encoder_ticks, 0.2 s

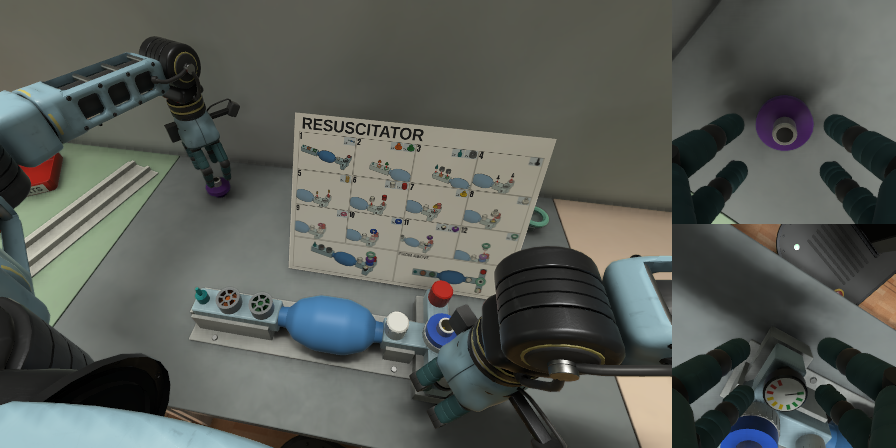R joints 114 30 -109 137 -80 70 146, 271 -59 97, 0 1 -100, -72 70 1, 43, tips 19 -30 131, 19 30 131, -19 30 131, -19 -30 131. L joints 86 71 -89 75 -90 86 -115, 492 492 72, 0 0 -100, -49 -87 0, 51, tips 19 34 131, 19 -34 131, -19 -34 131, -19 34 131. Torso joints 613. Base. Camera 123 34 528, 58 26 -77, 42 -91 0
3347,2389,804,3610,1135,2845,3712,43,19,-30,131,19,30,131,-19,30,131,-19,-30,131,3024,2856,1031,2905,1019,3031,742,51,19,34,131,19,-34,131,-19,-34,131,-19,34,131,613,0,0,2048

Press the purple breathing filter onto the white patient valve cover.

3358,2396,823,3611,1162,2859,3704,34,19,-25,131,19,25,131,-19,24,131,-19,-24,131,3024,2856,1031,2904,1019,3031,742,51,19,34,131,19,-34,131,-19,-34,131,-19,34,131,613,0,0,2048
